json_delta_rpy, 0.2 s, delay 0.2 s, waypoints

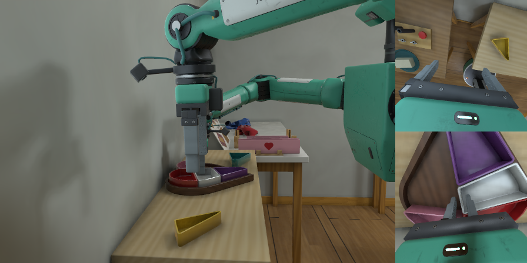R 627 -217 43, 0 1 -100, -11 99 1, 24. L 558 435 247, 0 0 -100, 0 -100 0, 110. Base. Camera 486 992 376, 12 -98 -15, -99 -12 -3

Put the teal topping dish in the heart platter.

{"right": {"position": {"x": 0.1, "y": 0.0, "z": 3.1}, "rotation": {"roll": -0.1, "pitch": -0.3, "yaw": -0.7}}, "left": {"position": {"x": 0.0, "y": -0.8, "z": 0.5}, "rotation": {"roll": 0.0, "pitch": -0.1, "yaw": 0.0}}, "base": {"forward": 0.0, "left": 0.2, "turn_left": 0.0}}
